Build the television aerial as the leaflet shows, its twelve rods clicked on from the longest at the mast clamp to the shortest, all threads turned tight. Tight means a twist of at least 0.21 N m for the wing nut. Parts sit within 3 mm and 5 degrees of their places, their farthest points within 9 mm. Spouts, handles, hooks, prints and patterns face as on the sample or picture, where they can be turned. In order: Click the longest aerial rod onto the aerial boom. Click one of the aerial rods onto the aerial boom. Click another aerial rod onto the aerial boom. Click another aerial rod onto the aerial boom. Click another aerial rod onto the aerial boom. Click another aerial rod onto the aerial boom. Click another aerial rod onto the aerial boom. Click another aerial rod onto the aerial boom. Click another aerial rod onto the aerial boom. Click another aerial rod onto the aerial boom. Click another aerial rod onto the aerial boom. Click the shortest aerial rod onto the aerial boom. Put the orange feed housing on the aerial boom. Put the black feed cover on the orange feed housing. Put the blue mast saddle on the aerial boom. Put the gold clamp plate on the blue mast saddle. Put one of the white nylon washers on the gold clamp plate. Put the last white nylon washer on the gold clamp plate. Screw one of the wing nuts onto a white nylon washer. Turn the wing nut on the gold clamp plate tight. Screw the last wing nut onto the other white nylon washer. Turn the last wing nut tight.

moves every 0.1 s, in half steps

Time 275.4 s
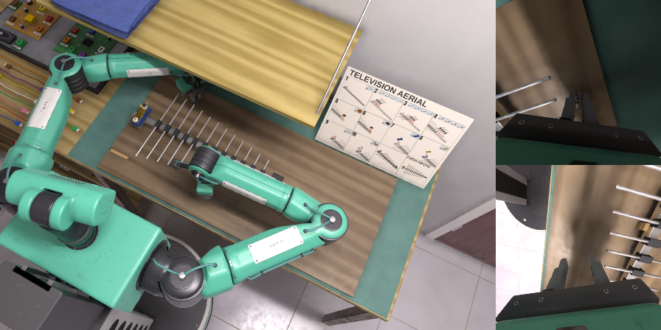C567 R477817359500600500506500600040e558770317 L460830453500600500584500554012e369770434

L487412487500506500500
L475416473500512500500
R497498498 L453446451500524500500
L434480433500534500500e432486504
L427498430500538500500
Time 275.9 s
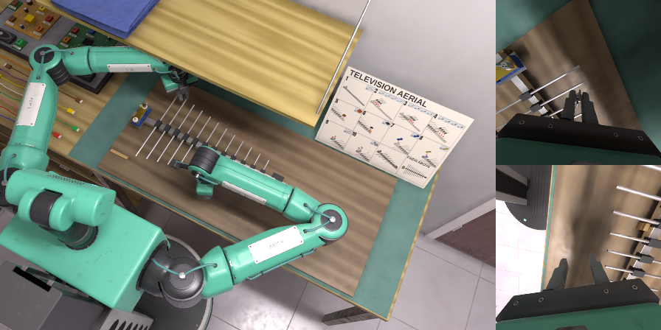C567 R476817359500600500506500600040e558770317 L449816442501600501593499536012e358762435

L426500435499538502500
L429500441499538502500
L431502448499540502500
L432502454499540502500
L434500462499538502500
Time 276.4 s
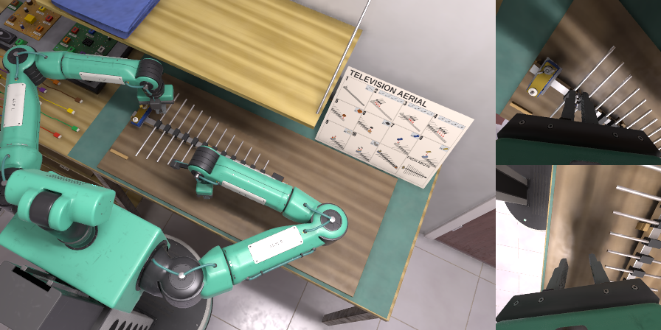C567 R476817359500600500506500600040e558770317 L431816428500600500600500501012e340762434

L437500469500538500500
L438500474500538500500
L442500482499536502500
L447500488499534502500
L456500494500530500500
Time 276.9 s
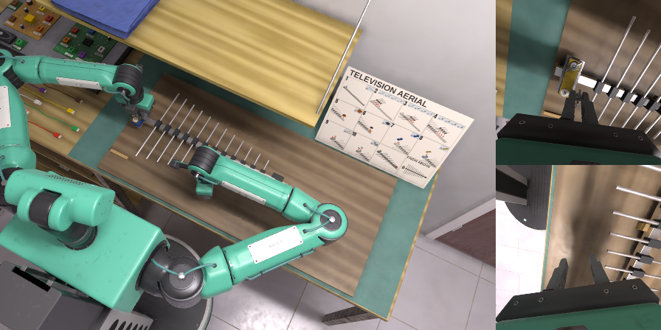C567 R476817359500600500506500600040e558770317 L416816423501600500595499468012e324763430

L462498498502524501500
L471498500502520501500
L478500500500516500500
L487506498
L493508500500504500500
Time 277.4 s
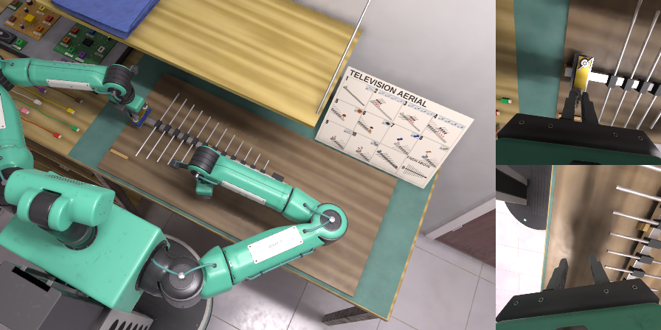C567 R476817359500600500506500600040e558770317 L410817423501600500590499456012e317763428

hold
hold
L499498497
hold
hold
hold
L501498498
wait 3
L502502497
L504508498
